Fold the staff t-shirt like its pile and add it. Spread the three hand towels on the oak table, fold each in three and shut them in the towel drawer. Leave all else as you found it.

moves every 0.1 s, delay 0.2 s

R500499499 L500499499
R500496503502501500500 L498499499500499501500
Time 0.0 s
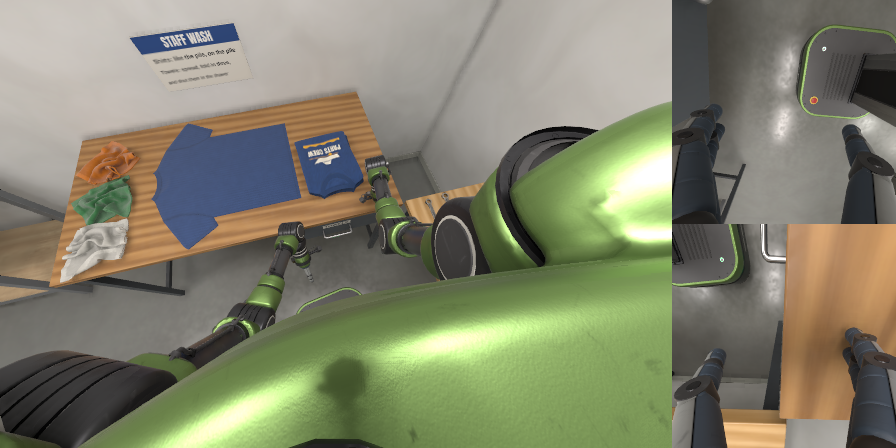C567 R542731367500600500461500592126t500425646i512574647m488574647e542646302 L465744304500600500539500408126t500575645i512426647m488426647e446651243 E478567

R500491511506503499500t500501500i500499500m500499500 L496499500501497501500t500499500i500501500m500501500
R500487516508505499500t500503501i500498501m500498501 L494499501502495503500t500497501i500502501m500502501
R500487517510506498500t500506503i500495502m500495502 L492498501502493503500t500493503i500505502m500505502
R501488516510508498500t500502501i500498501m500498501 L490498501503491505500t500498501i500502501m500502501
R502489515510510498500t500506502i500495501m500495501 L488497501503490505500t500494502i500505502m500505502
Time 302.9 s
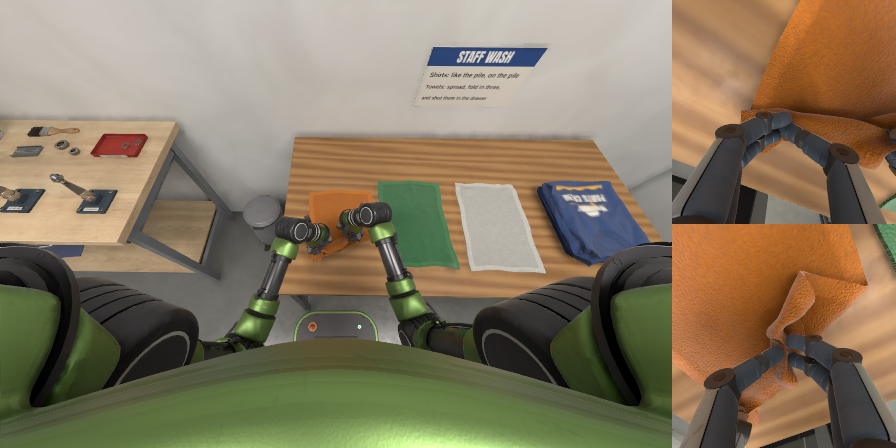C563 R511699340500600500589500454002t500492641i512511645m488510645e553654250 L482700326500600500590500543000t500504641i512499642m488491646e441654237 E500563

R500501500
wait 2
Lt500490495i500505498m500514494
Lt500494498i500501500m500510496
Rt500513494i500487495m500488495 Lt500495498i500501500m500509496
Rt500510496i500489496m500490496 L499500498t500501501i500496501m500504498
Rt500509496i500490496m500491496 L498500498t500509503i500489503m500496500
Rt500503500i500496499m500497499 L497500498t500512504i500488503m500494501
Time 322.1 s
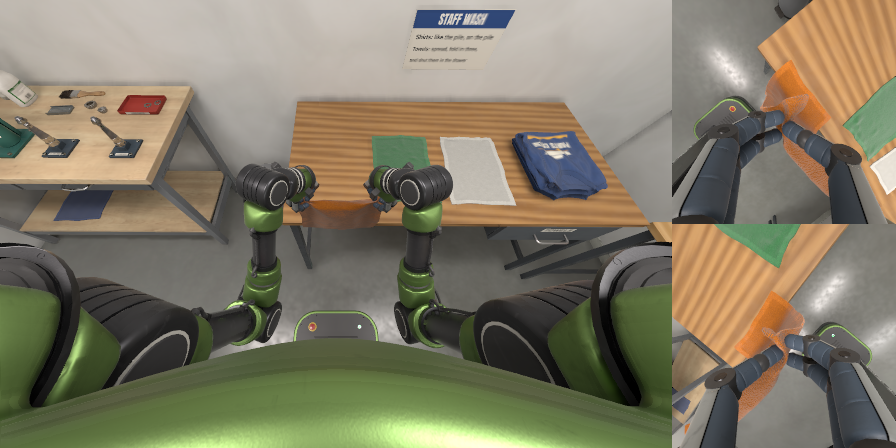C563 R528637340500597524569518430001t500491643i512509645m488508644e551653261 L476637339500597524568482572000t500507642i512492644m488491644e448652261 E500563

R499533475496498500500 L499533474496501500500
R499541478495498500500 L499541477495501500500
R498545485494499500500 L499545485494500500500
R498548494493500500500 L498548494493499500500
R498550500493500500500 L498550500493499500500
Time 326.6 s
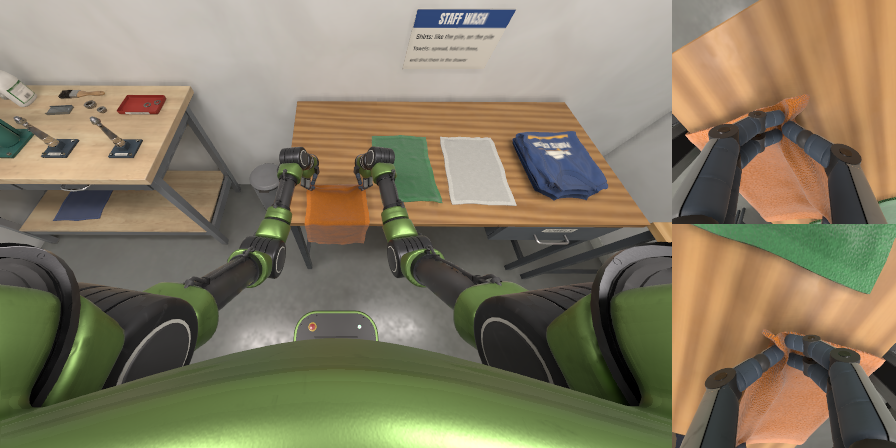C563 R525696398500600501552500414001t500491643i512509645m488508645e547639297 L471696397500600500548500587000t500507642i512492644m488492645e451639295 E500563

B502500500
B508500500
B516500500
B524500500
B531500500
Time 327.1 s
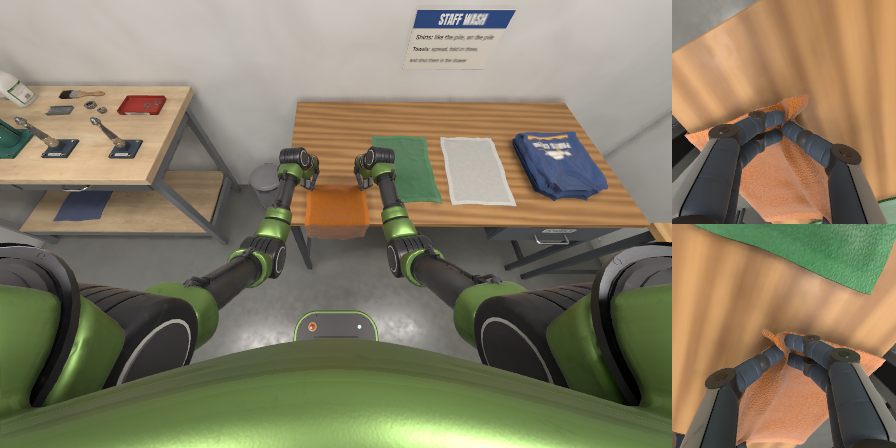C563 R525696399500600501552501414000t500491643i512509645m488508645e547639298 L471696397500600501549500587000t500507642i512492644m488492645e451639296 E500563

B538499500
B543499500
B547499500
B550500500
B552500501
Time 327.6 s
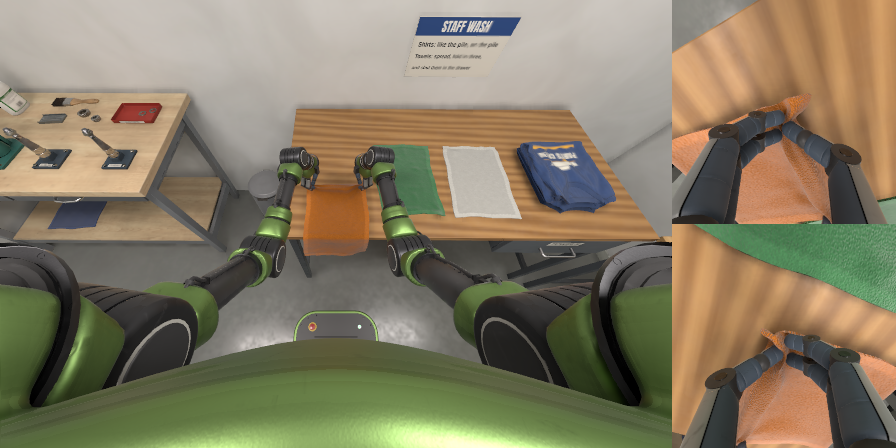C563 R525696399500600500552500414000t500491643i512509645m488508645e547638297 L471696397500600500549500587000t500507642i512492644m488492645e451639296 E500563

B552500501
B551499500
B550499500
B547499500
L500498498 B542500500
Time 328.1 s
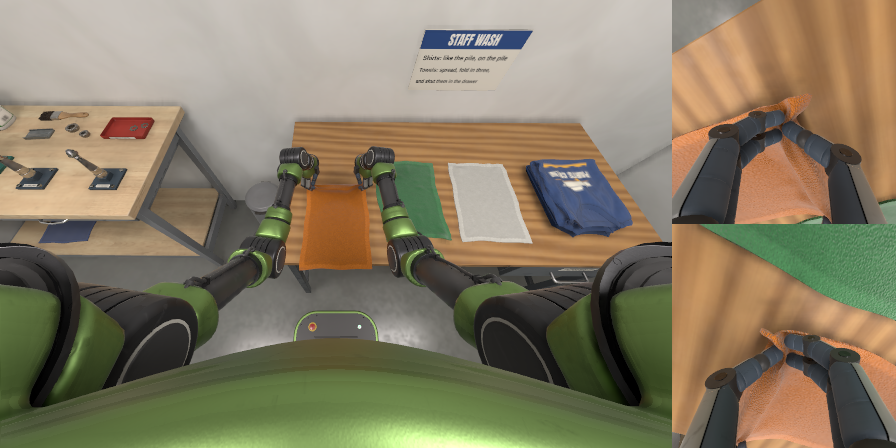C563 R525696398500600500552500414000t500491643i512509645m488508645e547639296 L471696397500600500549500587000t500507642i512492644m488492645e451639295 E500563

B536500500
B530500500
B523499500
B515500500
B507500500
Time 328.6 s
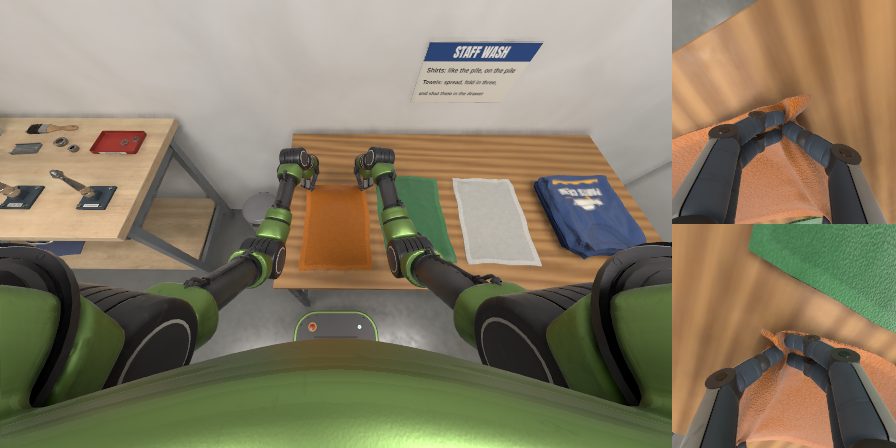C563 R525696397500600500552500414000t500491643i512509645m488508645e547639295 L471696396500600500549500587000t500507642i512492644m488492645e451639294 E500563

hold
hold
hold
hold
hold
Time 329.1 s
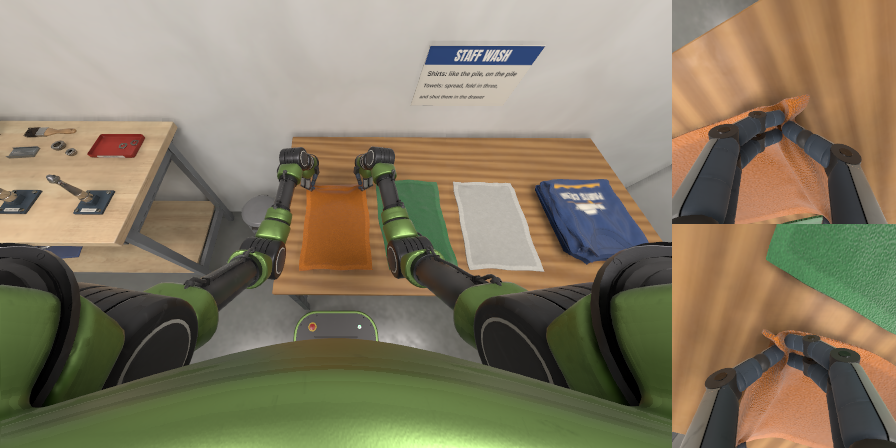C563 R525696398500600500552500414000t500491643i512509645m488508645e547639296 L471696396500600500549500587000t500507642i512492644m488492645e451639295 E500563

R500503501 L500503501
R500506501 L500506502
R500510502499500499500 L500510503499500500500
R500513504 L500513505499500501500
R500514506499500499500 L500515506499500501500
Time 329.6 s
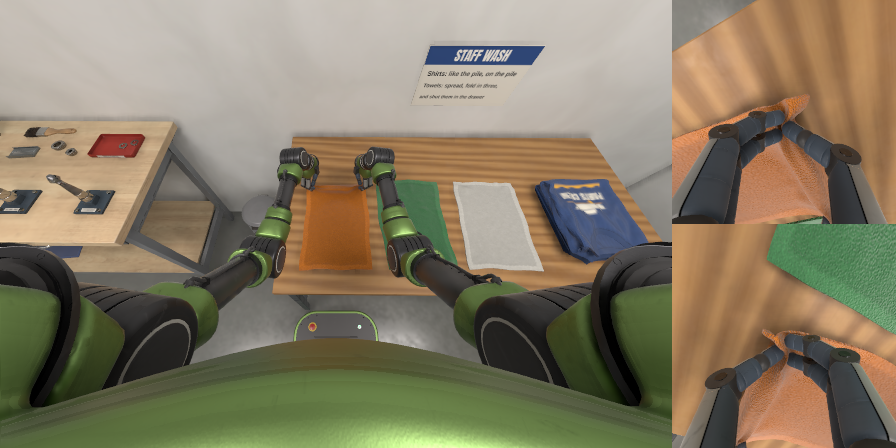C563 R525697398500600500552500414000t500491643i512509645m488508645e547638297 L471697397500600500549500587000t500507642i512492644m488492645e451639295 E500563

R500515506499501499500 L500516507499500501500
R500514505 L500514505
R500511504499501500500t500517491m500486494 L500510504499500500500t500484492i500513494m500513494
R500506501499500500500t500516492i500486494m500487494 L500506502t500486493i500512495m500511495
R501502500i500487495m500488495 L499503501t500487494i500511495
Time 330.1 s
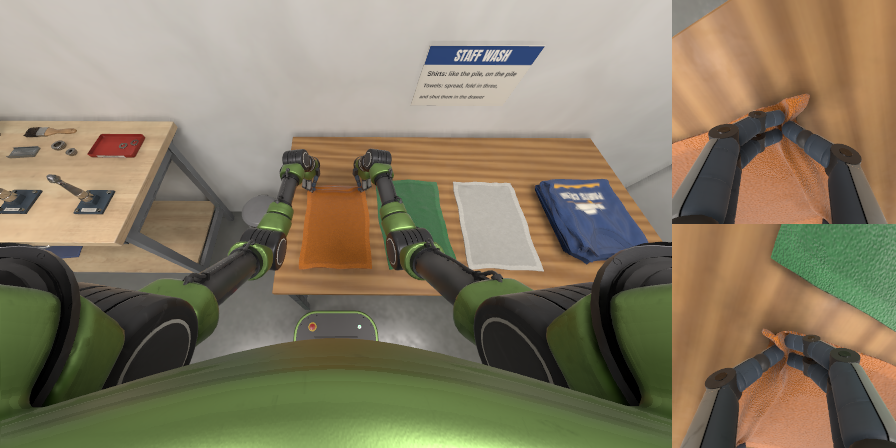C563 R525703401501600498551498414000t500491643i512509645m488508645e546636301 L471703400499600498549502587000t500507642i512492644m488492645e452635300 E500563

Rt500511495i500491496m500491496 Lt500492496i500507497m500507497
Rt500501500i500500499m500501500 L499500499t500502501i500499500m500499500
Rt500493502i500506501m500506501 Lt500509503i500493502m500493502
R501500499t500492503i500506502m500507502 L499500499t500510503i500493502m500492502
Rt500492503i500506502m500507502 Lt500510503i500494502m500492502
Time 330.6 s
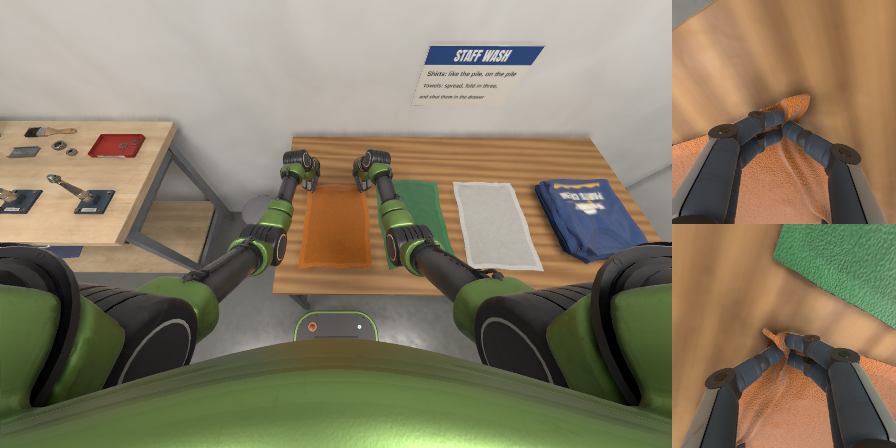C563 R525705402501600498551497414002t500491643i512510645m488509645e546634303 L471705401499600498549503587000t500507642i512491645m488492645e452634302 E500563

Rt500492502i500506501m500508502 Lt500510502i500494501m500494501
Rt500492501i500505500m500504500 Lt500509502i500494501m500495501
Ri500504500m500502500 Li500494500
Ri500502500 Li500496500m500499500
Rt500494500i500502500m500502500 Lt500505500i500495500m500498500
